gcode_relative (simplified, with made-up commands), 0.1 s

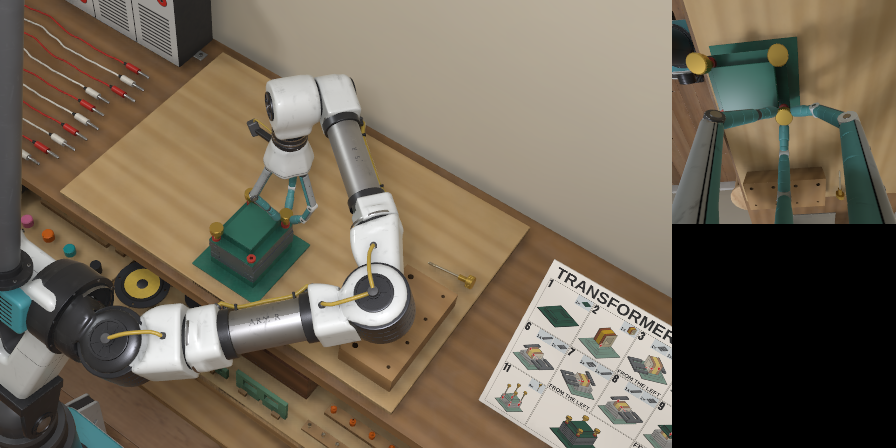R 523 -185 924, 0 0 -100, 83 -56 0, 19, tips 0 -16 198, 14 8 199, -13 8 198. Base. Camera -334 -824 2343, 51 31 -80, 60 -80 6

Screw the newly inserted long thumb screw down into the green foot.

G91 G1 X0.0 Y0.0 Z0.0 A-0.1 B0.1 C-12.7 S4.6
